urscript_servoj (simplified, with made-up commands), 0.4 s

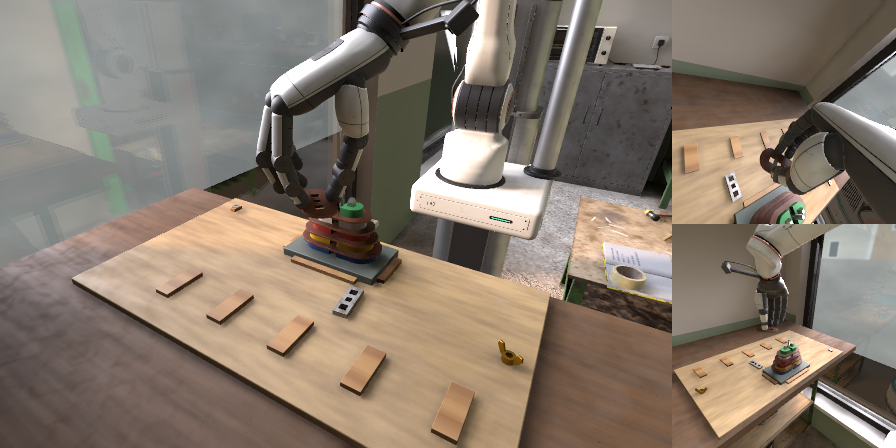R joints -1 8 103 -54 57 55, 657 -77 177, 2 -2 -100, 67 -74 3, 24, tips 20 42 177, 30 85 178, 6 89 179, -18 81 173, -39 83 155. Torso joints 459. Base. Camera 1054 184 380, -77 -44 -47, -51 86 1
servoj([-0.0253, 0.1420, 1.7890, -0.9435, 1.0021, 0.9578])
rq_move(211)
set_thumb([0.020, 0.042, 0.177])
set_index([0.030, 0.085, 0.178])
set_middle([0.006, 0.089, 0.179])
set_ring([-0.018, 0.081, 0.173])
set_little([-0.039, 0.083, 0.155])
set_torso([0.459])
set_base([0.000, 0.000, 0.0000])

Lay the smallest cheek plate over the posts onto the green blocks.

servoj([0.1249, -0.0763, 2.0265, -0.4972, 0.6633, 0.3417])
rq_move(239)
set_thumb([0.023, 0.057, 0.173])
set_index([0.029, 0.077, 0.176])
set_middle([0.006, 0.083, 0.176])
set_little([-0.039, 0.084, 0.155])
set_base([0.000, 0.000, 0.0001])
